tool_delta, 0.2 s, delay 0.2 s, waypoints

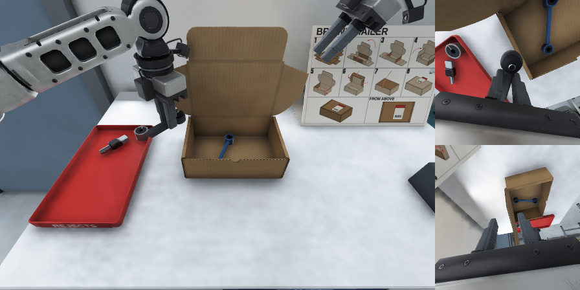R 242 161 460, -50 87 1, -1 0 -100, 38. L -116 281 360, 0 100 -1, 74 0 -68, 18. Base. Head 0 45. Camera 1221, 0 71 70, 100 0 0

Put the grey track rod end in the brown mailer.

R500500500500500500500 L572567498500501506482 B500500500
